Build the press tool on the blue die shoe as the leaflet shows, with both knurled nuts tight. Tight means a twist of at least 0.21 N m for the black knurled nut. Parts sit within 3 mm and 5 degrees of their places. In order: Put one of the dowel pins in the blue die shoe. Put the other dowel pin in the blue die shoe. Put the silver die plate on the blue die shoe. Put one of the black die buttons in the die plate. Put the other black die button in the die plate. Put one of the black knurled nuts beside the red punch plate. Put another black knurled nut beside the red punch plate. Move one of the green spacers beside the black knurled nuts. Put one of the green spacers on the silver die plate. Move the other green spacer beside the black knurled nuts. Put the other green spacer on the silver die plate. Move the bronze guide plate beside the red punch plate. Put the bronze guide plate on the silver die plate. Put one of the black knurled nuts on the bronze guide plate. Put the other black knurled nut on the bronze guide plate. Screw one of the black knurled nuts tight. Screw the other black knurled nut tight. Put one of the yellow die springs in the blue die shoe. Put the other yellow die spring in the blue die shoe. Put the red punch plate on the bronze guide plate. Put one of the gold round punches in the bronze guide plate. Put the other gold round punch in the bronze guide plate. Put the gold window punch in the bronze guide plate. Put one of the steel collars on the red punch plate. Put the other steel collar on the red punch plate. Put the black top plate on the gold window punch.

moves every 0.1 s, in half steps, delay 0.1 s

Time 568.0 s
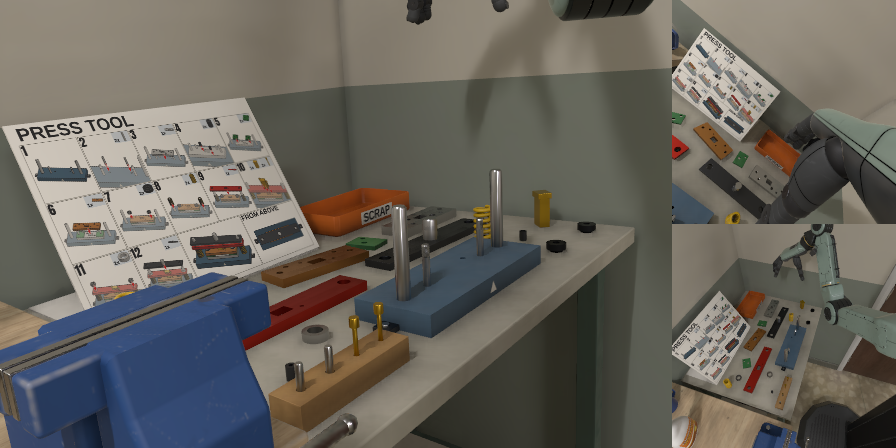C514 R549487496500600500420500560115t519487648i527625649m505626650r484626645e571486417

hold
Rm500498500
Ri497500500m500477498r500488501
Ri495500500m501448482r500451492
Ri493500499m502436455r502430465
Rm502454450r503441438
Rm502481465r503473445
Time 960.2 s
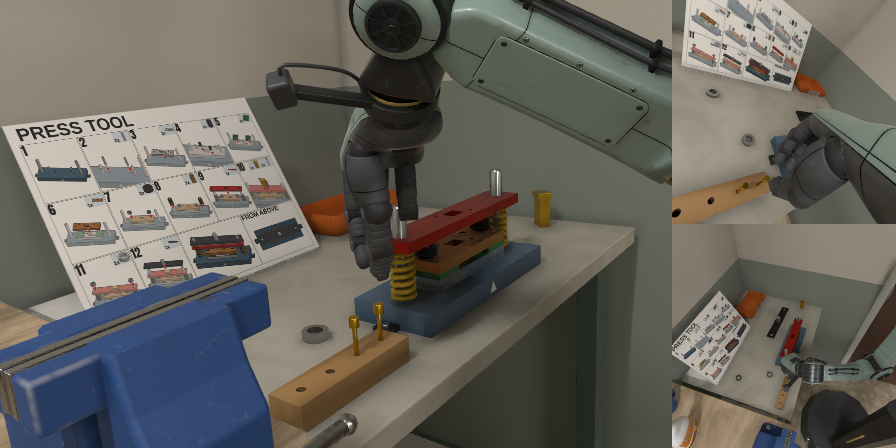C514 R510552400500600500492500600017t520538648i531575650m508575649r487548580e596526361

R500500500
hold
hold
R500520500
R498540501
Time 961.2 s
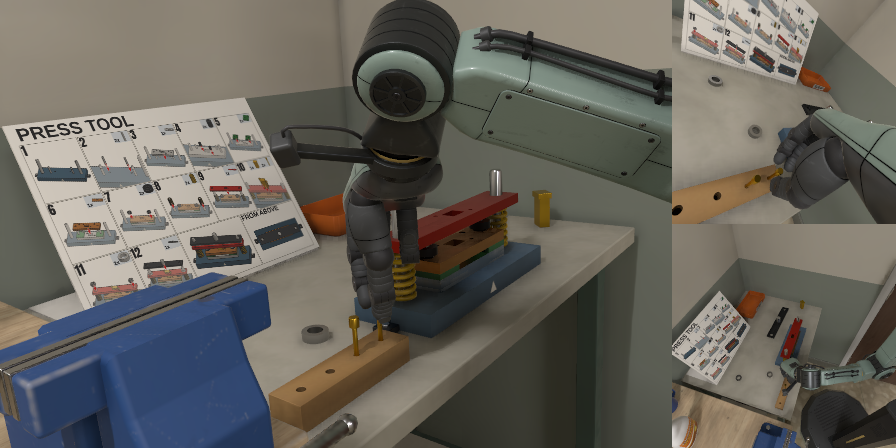C514 R509563400500600500492500600017t520538648i531575650m508575649r487548580e599526361

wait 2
Rt500501500i500499500m500499500
Rt500504500i500496500m500496500
hold
Rt500504500i500495500m500496500
Rt500503500i500495500m500496500
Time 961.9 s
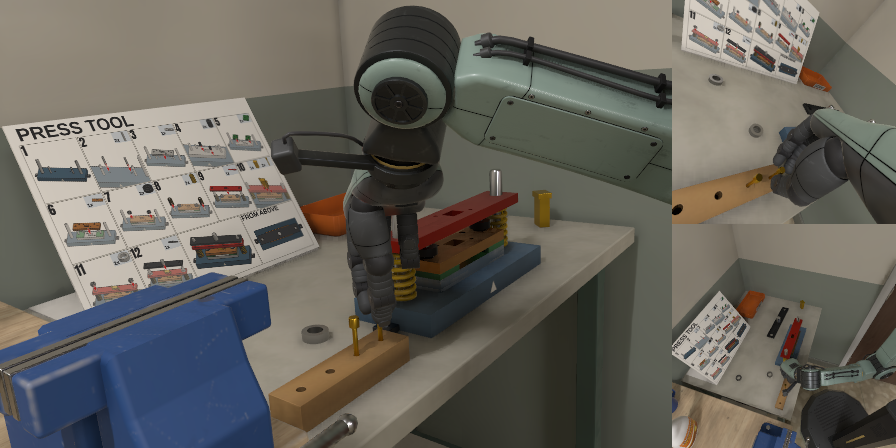C514 R509564400500600500492500600011t520542648i531571650m508571649r487548580e599526361

Rt500503500i500495500m500496500
Rt500503500i500495500m500495500
Rt500503500i500495500m500495500
Rt500499500i500495500m500495500
Rt500503499i500499499m500500499
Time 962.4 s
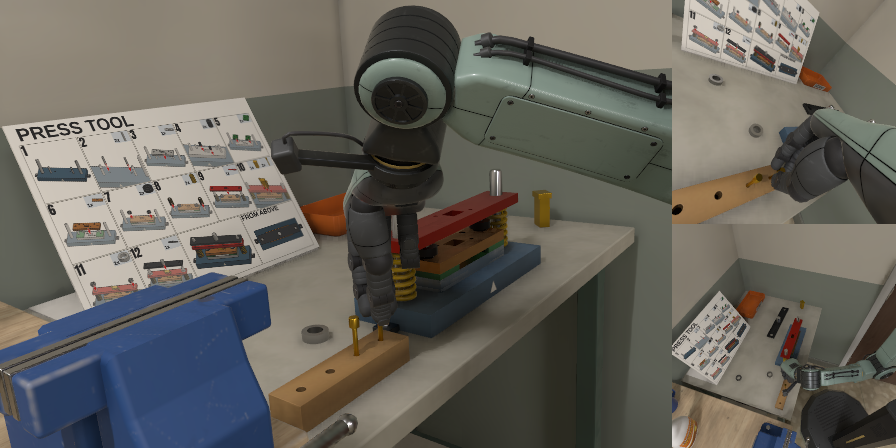C514 R509564400500600500492500600001t520544649i531564651m508565650r487548580e599526361

Rt500506498i499499499m500500499r500500497
Rt500506498i499500499r500500496
Rt500506499i499497499m500497499
R500498500r500500497
R500488500t500504499r500500497
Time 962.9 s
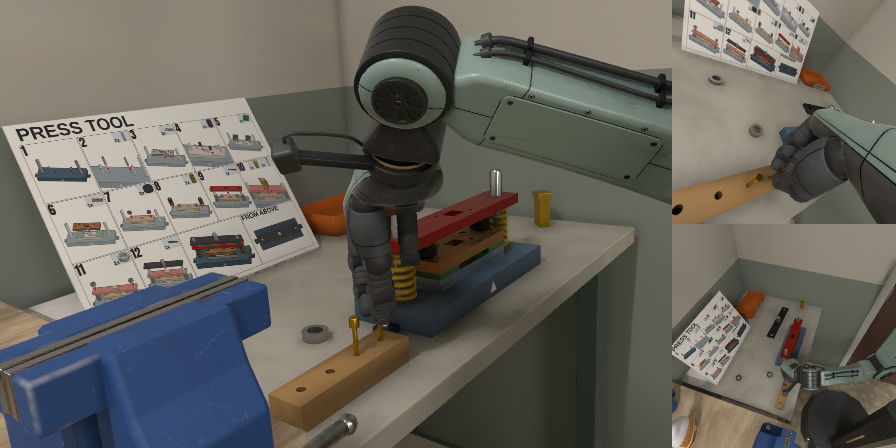C514 R509563400500600500492500600000t520546649i531564650m509565650r487548575e599526361

R500476500m499497499r500501497
R500466500
R500458500
R500456500t501505499r500501499
R500462500
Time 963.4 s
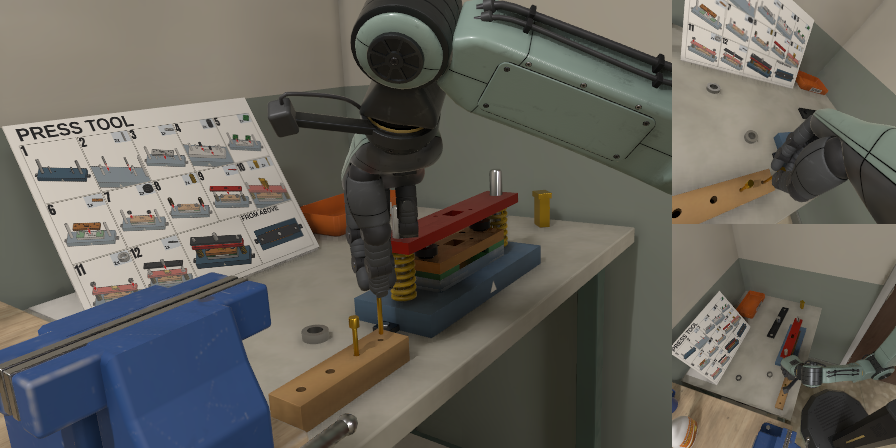C514 R509554400500600501492499600000t520546648i531564650m508565650r487550572e597526361

R500478500
R500492500
hold
hold
R502474504
R507448512
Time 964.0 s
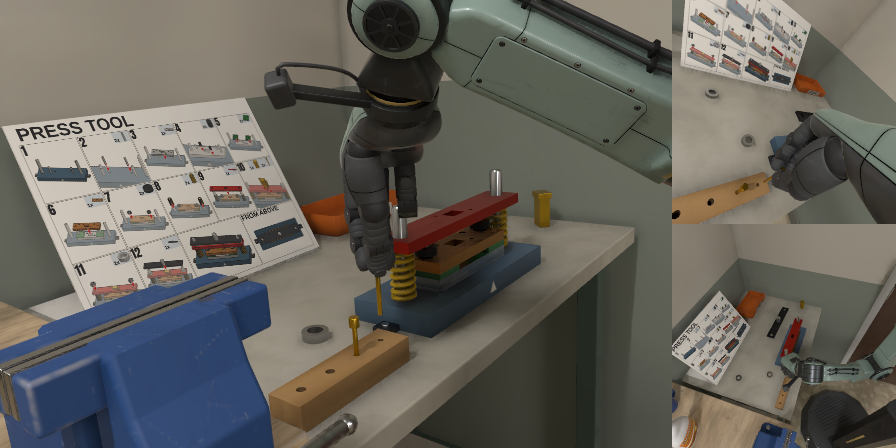C514 R509551400500600500492500600000t520546649i531564650m508565650r487550572e595526361

R524442538
R540450561
R552462578
R556472585
R557478587
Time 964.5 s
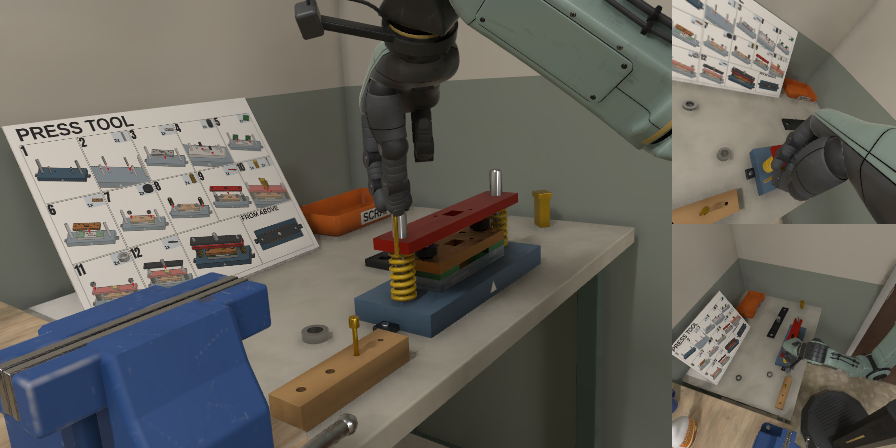C514 R517538412500600500492500600000t520546649i531564650m508565650r487550572e594526362

R557478587
R557478587504500498500
R557478587
R557478587
R555482586
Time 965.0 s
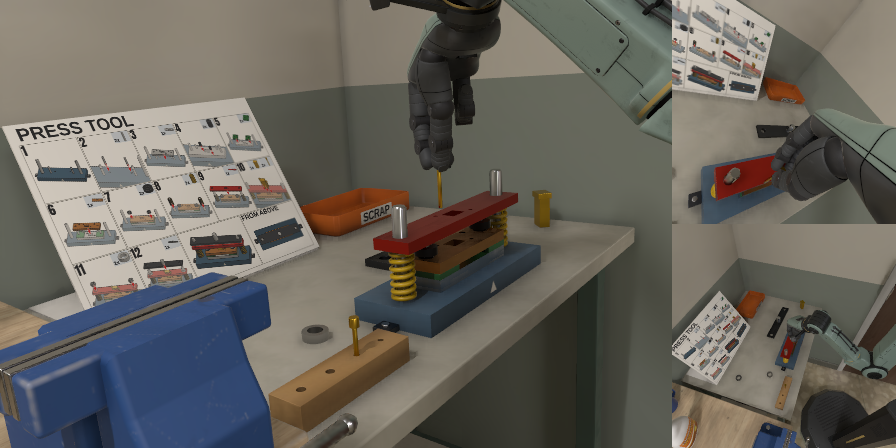C514 R533532436500600500492500600000t520546649i531564650m508565650r487550572e593526364

R547500573
R537522558
R521534535
R508536514
R501526502
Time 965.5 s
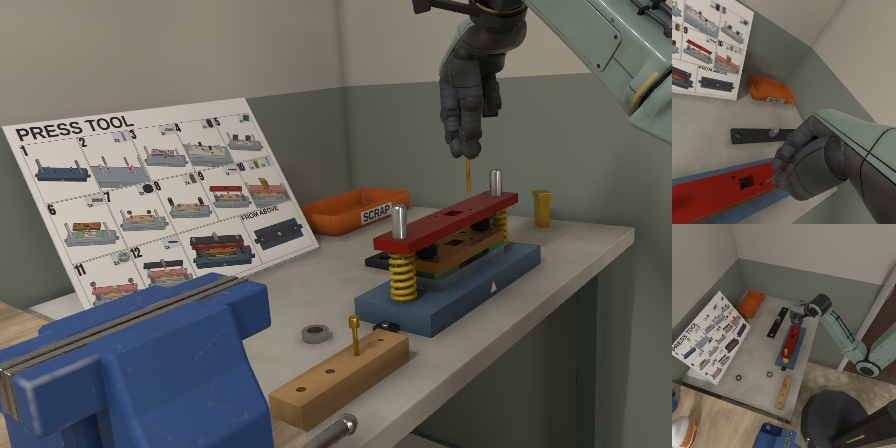C514 R544533454500600500492500600000t520546649i531564650m508565650r487550572e592526368

hold
R500504500
hold
hold
hold
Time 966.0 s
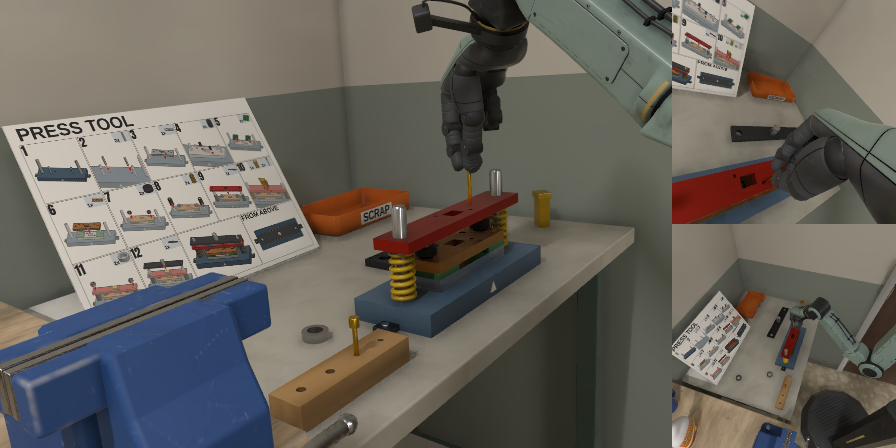C514 R544537454500600501492499600000t520546649i531564650m508565650r487550572e594526366

R500506500502498499500
R500512500
R500514500
R500512500
hold
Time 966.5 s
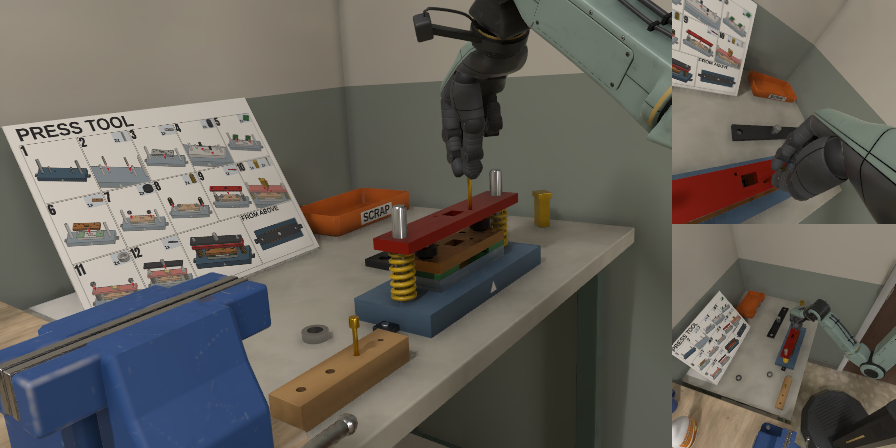C514 R544539454501600502491498600000t520546649i531564650m508565650r487550572e594526364

R499502498
hold
hold
R500514500
R501528502
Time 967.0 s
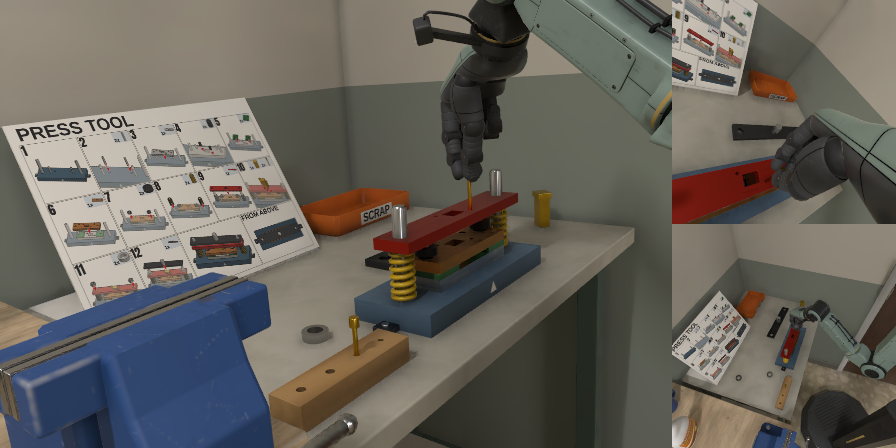C514 R544541454501600502491498600000t520546649i531564650m508565650r487550572e595526363

R500532500
R500530500
R500524500
R502516499t500504499m500498499
R502510499t500502499i500499499m500499499r500499501
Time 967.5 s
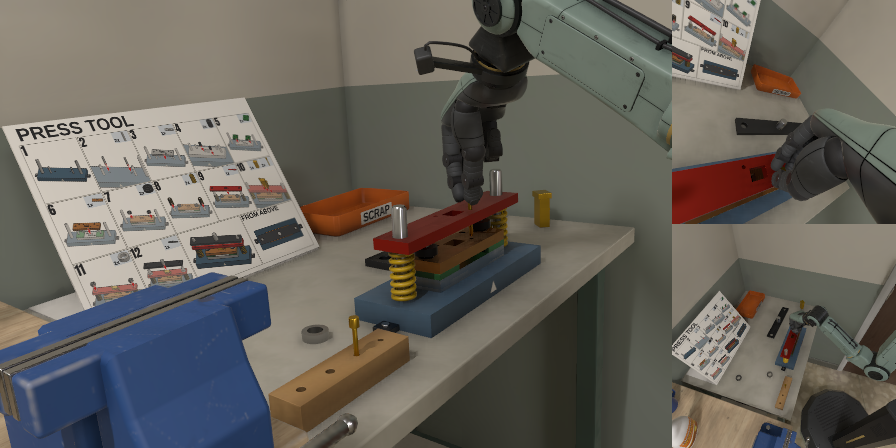C514 R544548454501600502491499600000t520546649i531564650m508565650r487550572e597526361

Rt499500500i500502500m500502500r500499505
Rt499498500i500504500m500503500r500499507
Ri500504500r500499506
Rt500498500i500503500m501502500
hold
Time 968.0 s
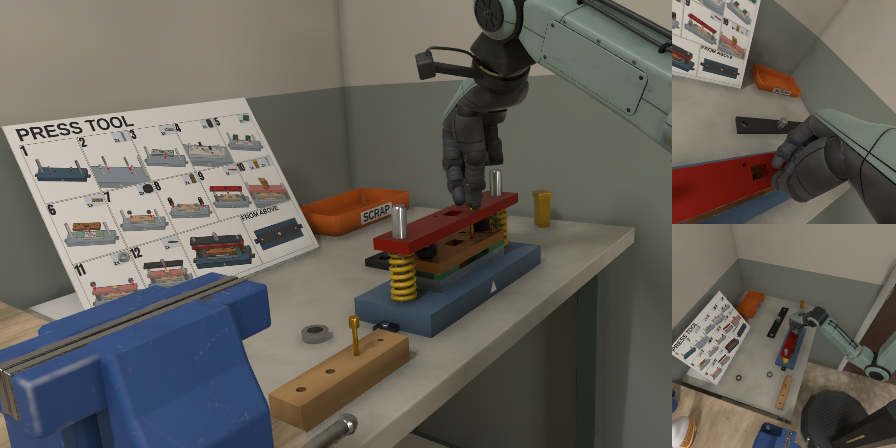C514 R544549454501600502491498600004t519544649i531568650m508568650r487549579e598526360

Rr500500501
hold
Rt500498500i500502500m500502500
Rt500496500i500504500m499504500
hold
Rm500502500
R500496500
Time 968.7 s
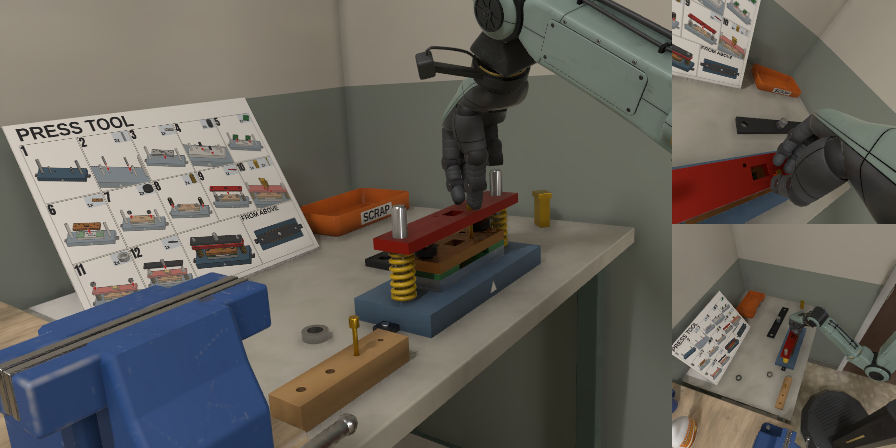C514 R544549454501600502491498600013t519540649i531573650m508573650r487548580e598526360

R500476500
R500452500
R500428500
R496418495500500500500t500498500i500502500m500502500
R480434472
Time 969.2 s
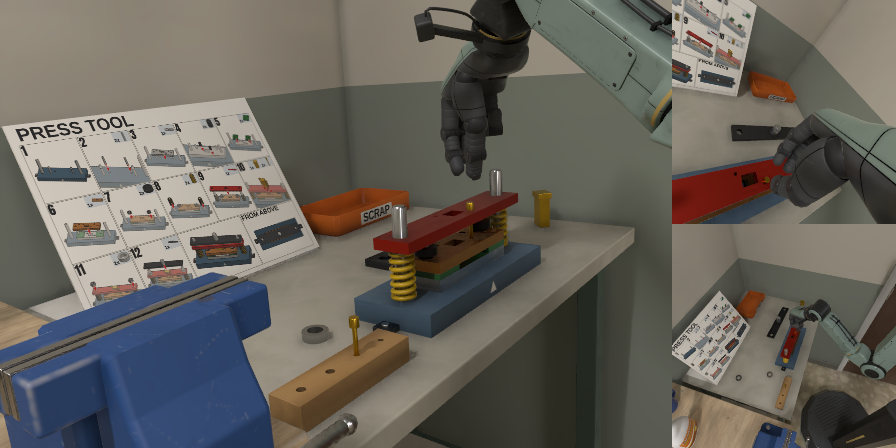C514 R544534454500600502491498600014t519540649i531573650m508573650r487548580e593526366

R462460444t500498500
R450492425
R444520417
R442532416498500501500
R442532418
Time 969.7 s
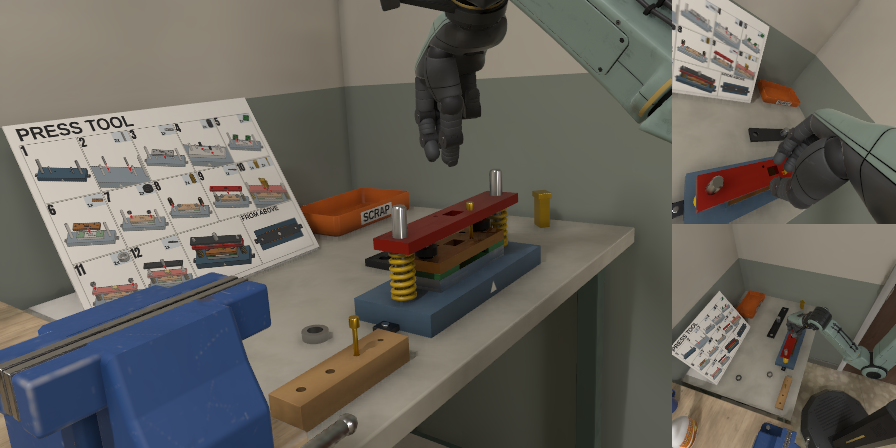C514 R532532437501600503492497600018t519538649i531575650m508575650r487548580e594526364

R444534417
R442534418496500502500
R442532418
R444532417
R444532415
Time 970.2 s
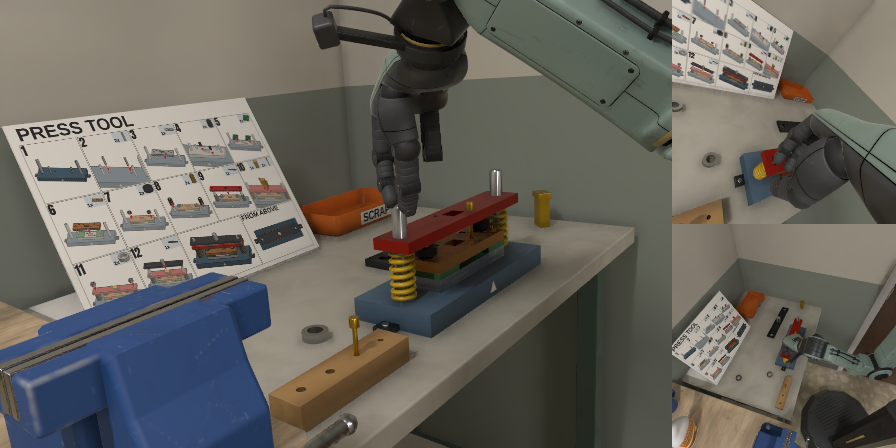C514 R516541412500600503492498600018t519538649i531575650m508575650r487548580e595526362

R442532418496500500500
R447530424
R456530436
R470530458
R485530480
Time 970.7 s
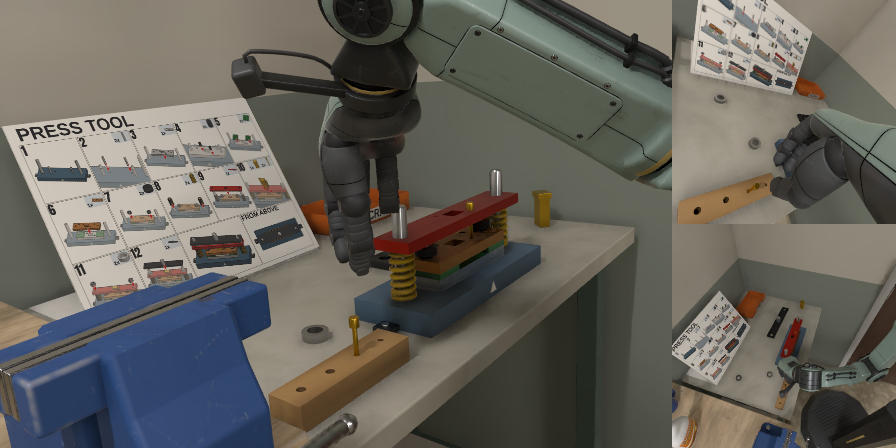C514 R504549394501600502492498600018t519538649i531575650m508575650r487548580e590526362

R494520492
R498510496
hold
hold
hold
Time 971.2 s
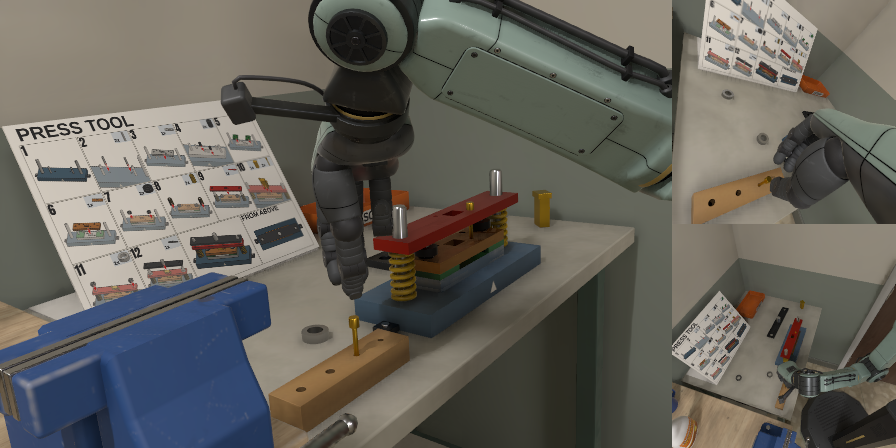C514 R503553392500600501492499600018t519538649i531575650m508575650r487548580e589526361

R502520499
R502540499498500501500
R500542500
R500536500
R500528500
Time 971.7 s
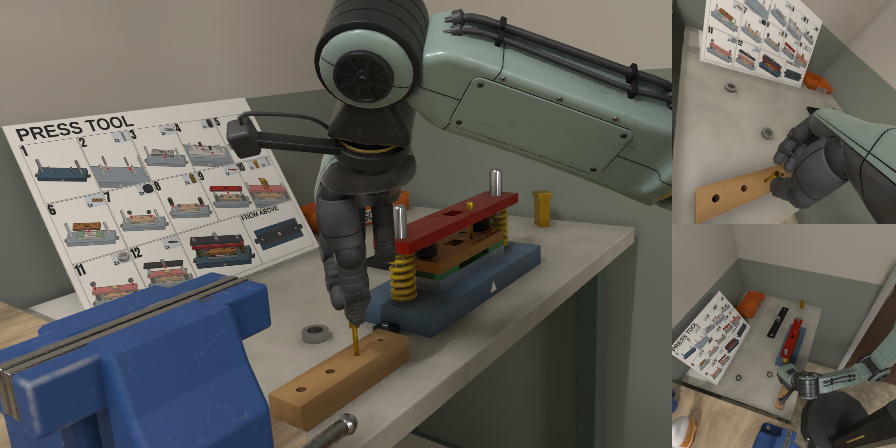C514 R503560392500600500492500600018t519538649i531575650m508575650r487548580e592526361

R500518500
R500510500
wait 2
Rt500502500i500499500m500498500
Rt500505500i500496500m500495500
hold
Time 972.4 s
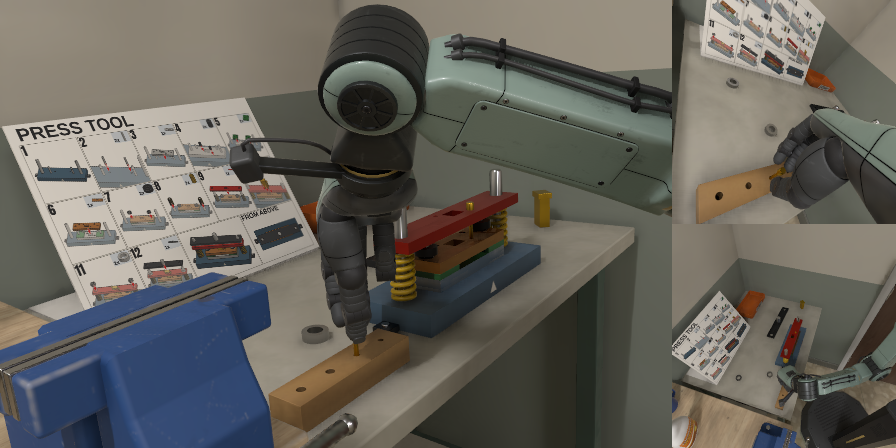C514 R503564392500600500492500600016t519539649i531574650m508574650r487548580e593526361

Rt500504500i500495500m500495500
Rt500504500i500495500m500495500
Rt500504500i500495500m500495500
Rt500504500i500495500m500495500
Rt500499500i500495500m500496500
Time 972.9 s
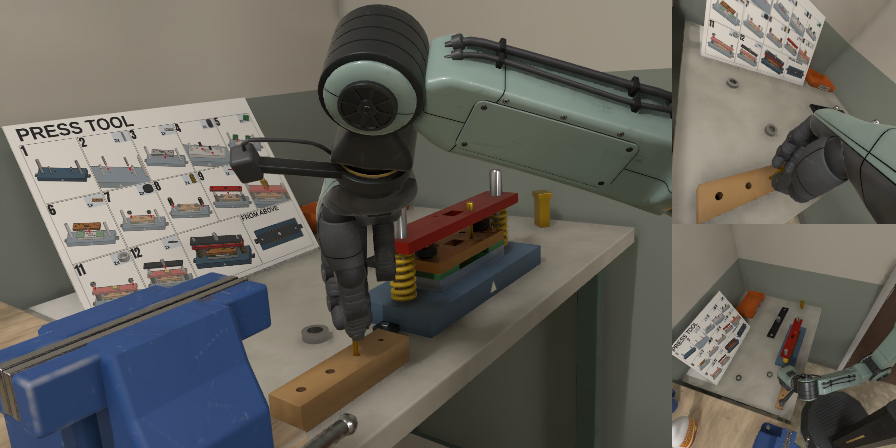C514 R503564392500600500492500600003t519545649i531567650m508566650r487548580e593526361

Rt500503499i499499499m500499499r500500499
Rt501506498i499499499m499499499r500500497
Rr500500496
Rt501506498i500497499m500498499r500500496
Rt500504499r500500497
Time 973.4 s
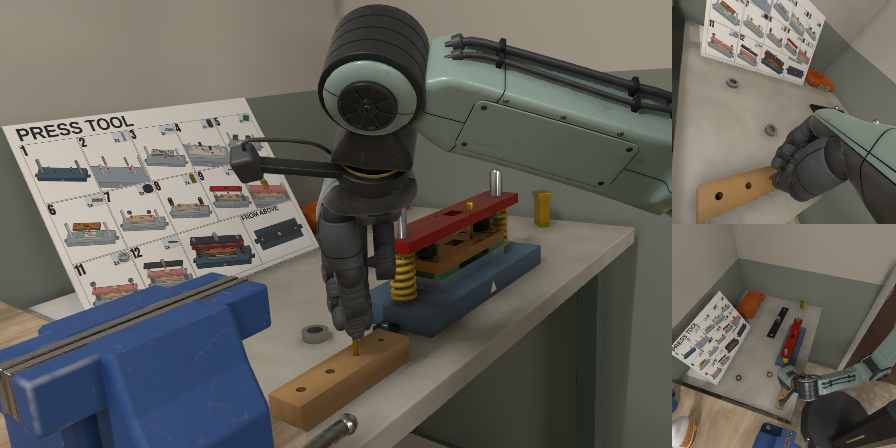C514 R503564392500600500492500600000t520547648i531567650m508564650r487548577e593526361

Rt500503500i499496499m500499500r500501497
Rt500502500
R502498499
R502490499t501503499
R500478500
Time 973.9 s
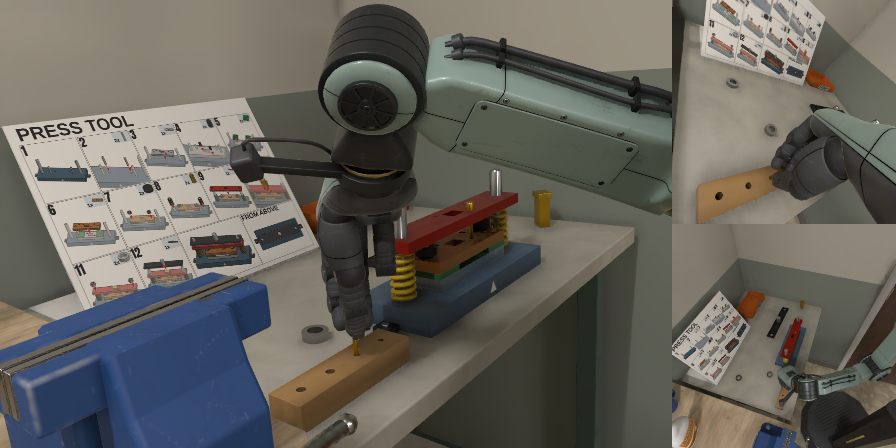C514 R503563392500600500492500600000t519547649i531566650m508563650r487549573e593526361

R500464500
R500456500
R500456500
R498462501
R500478500
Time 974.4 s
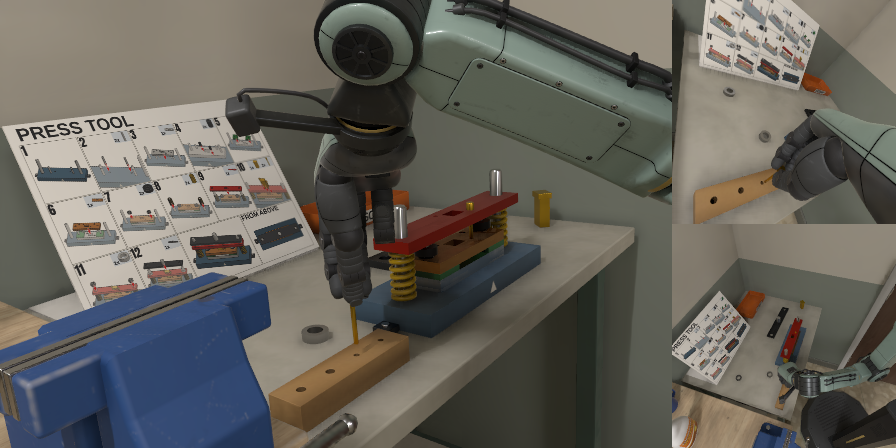C514 R503553392500600500492500600000t519547648i531566650m508563650r487549573e590526361

hold
hold
hold
R499480513
R501460530
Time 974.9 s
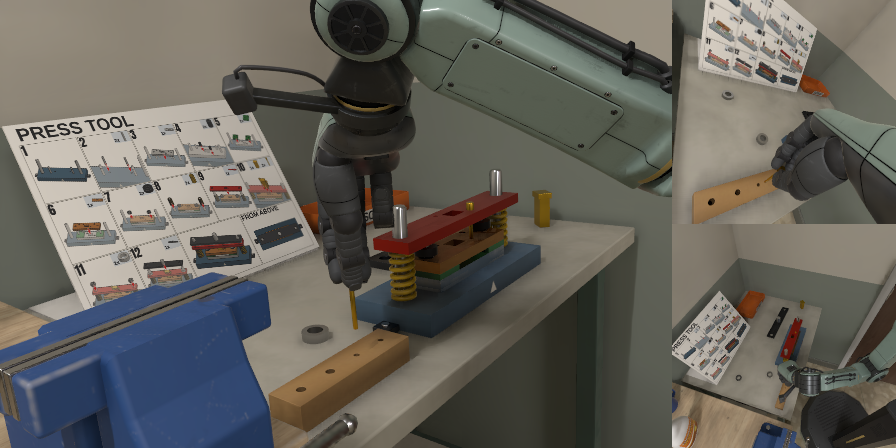C514 R503551392500600500492500600000t519547648i531566650m508563650r487549573e589526361

R501456556
R503462581
R506464593502500499500
R510462593
R517460590t500504499r500500499
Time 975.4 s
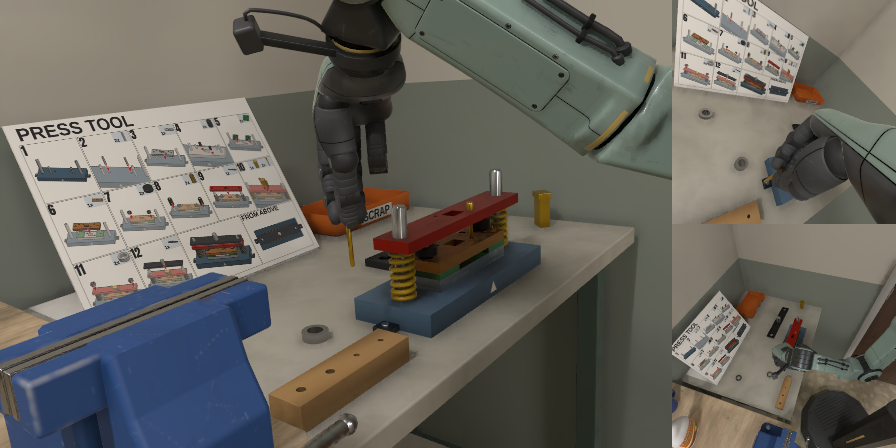C514 R504540412500600499492501600000t519547648i531566650m508563650r487549573e583526364

R527458586i499496499
R540460581503500501500r500501499
R553460576t501505499m500498499r500501499
R565460569504500500500
R571464562
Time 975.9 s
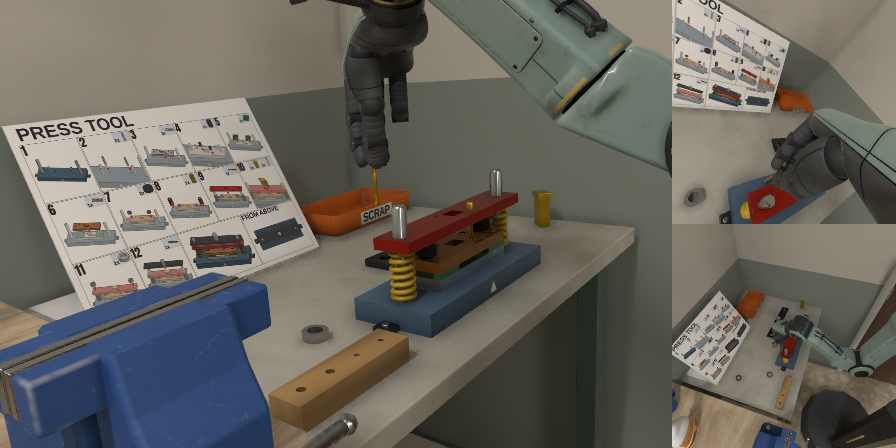C514 R514528434499600500492500600000t519547649i531566650m508563650r487550572e579525371

R573478557503500501500
R571498553503500501500
R553530541
R531554524
R512554508
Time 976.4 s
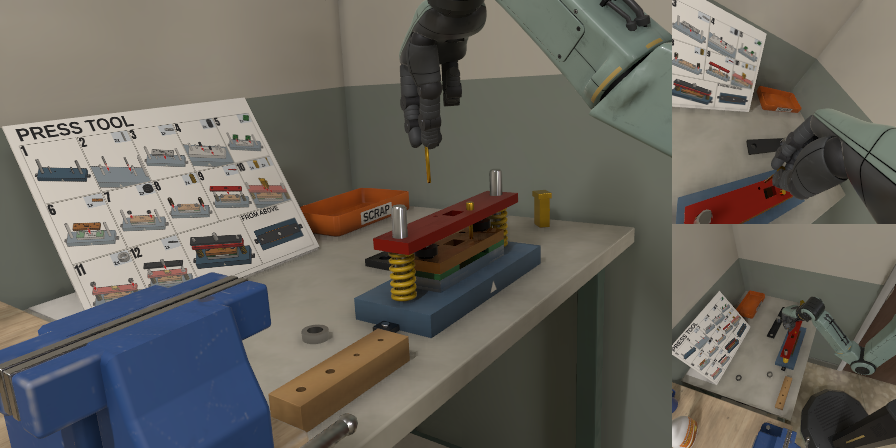C514 R531531449498600501491499600000t519547649i531566651m508563649r487550571e588526370

R502542499503500501500
R499524498
R500510500
hold
hold
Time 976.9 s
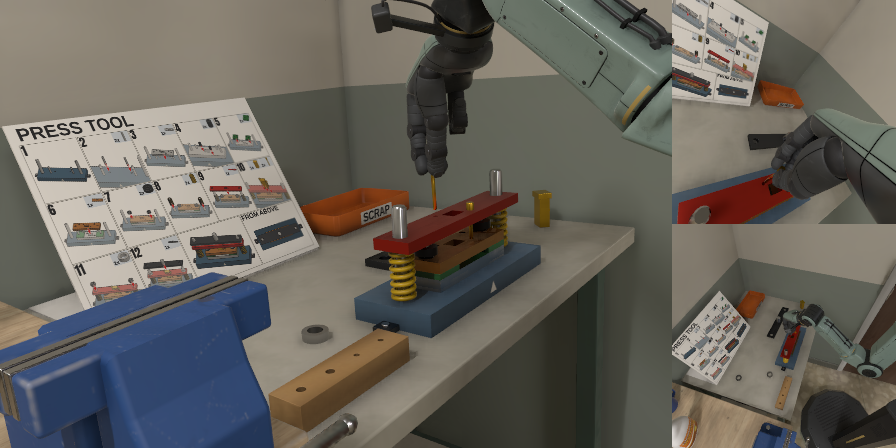C514 R532537449498600502491498600000t519547649i531566651m508563649r487550571e591526367

hold
R500508500500502500500
R502516499
R502516499
R500512500
R500508500
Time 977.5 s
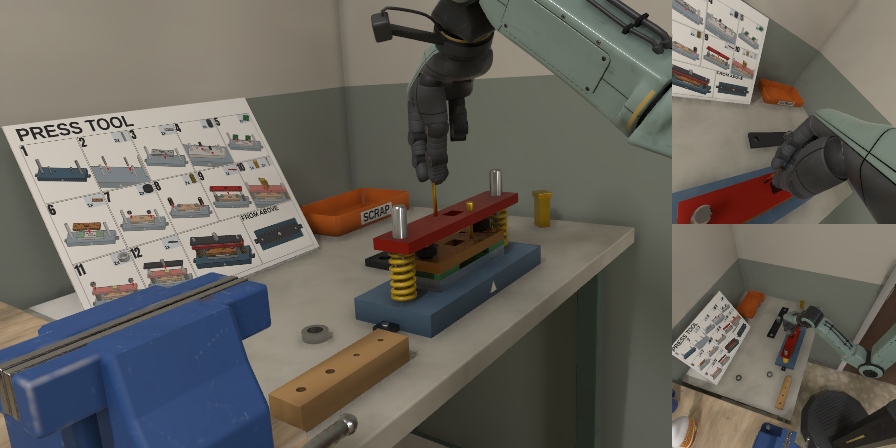C514 R532539449498600502492498600000t519547649i531566651m508563649r487550571e592526366

hold
hold
hold
R500512500
R500526500
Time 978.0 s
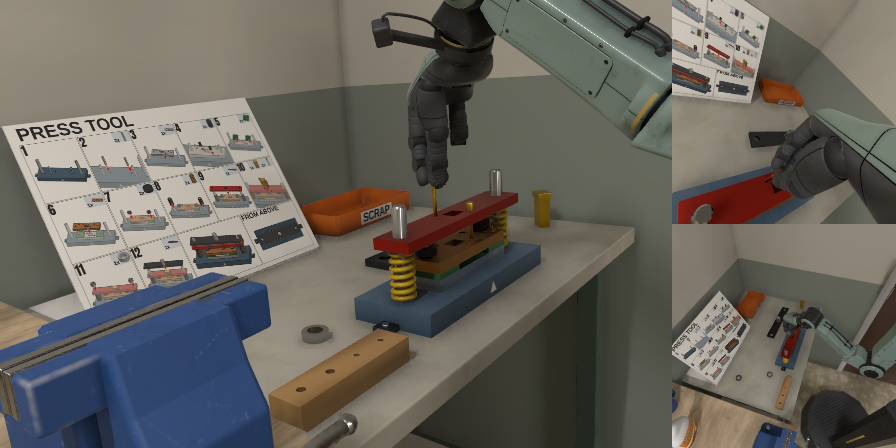C514 R532540449498600502492498600000t519547649i531566651m508563649r487550571e593526365

R502532499
R502530499
R500526500
R500518500
Rt501503499i499498499m500500499r500499502
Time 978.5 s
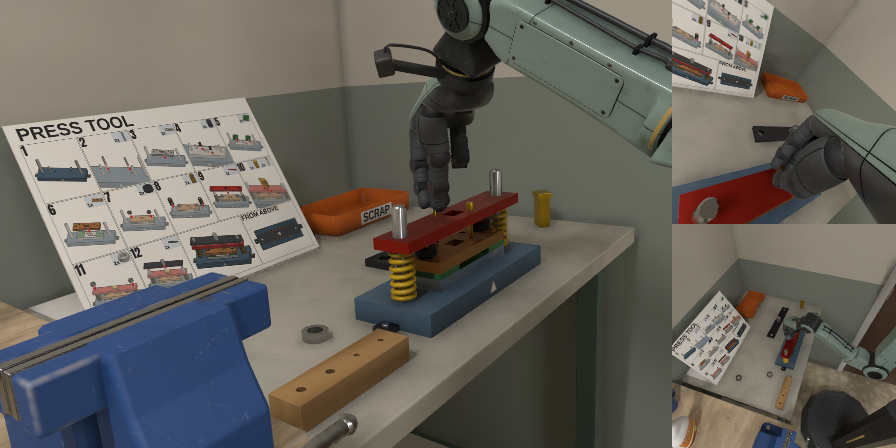C514 R532549449498600502492498600000t519547649i531566651m508563649r487550571e596526362

Rt501499499i500500499m500503500r500498505
R500500500t501497500i500502500m500505501r500498508
Rm500505501
Rt500498501i500502500m501504501
Rt500499500i500501499
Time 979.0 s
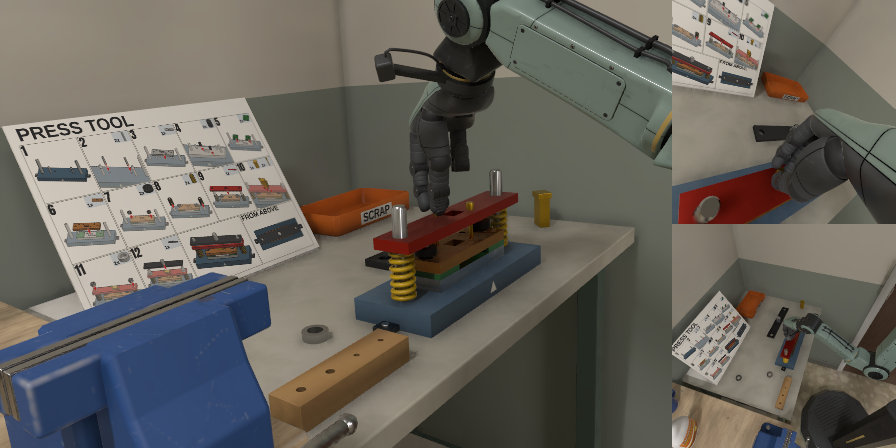C514 R532549449498600502492498600004t520544649i531568650m508568650r487548579e596526362

Rm500500499
Rm500499500
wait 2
Rt500496500i500504500m500504499
hold
Ri500503501m500504500
hold
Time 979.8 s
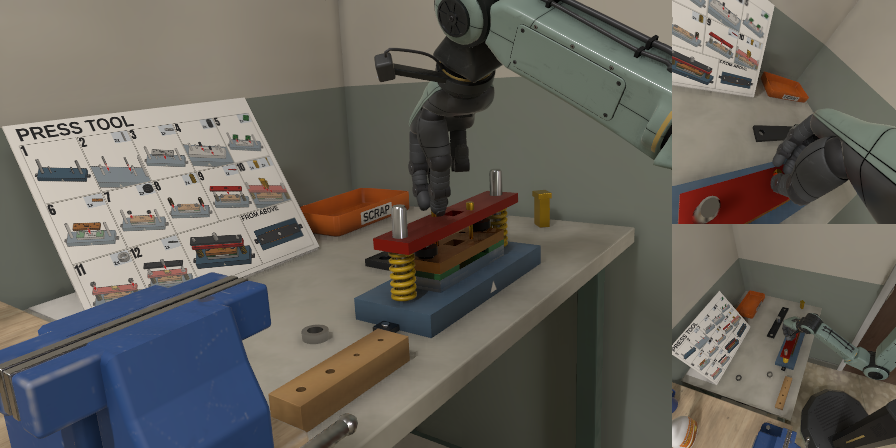C514 R532549449498600502492498600011t520541649i531571649m508571649r487548580e596526362

R500488500
R500464500
R505456511500506500500t500497500i500503500m500503500
R511466532499516498500t500493500i500507500m500507500
R519482551499526498500t500490500i500510500m500509500
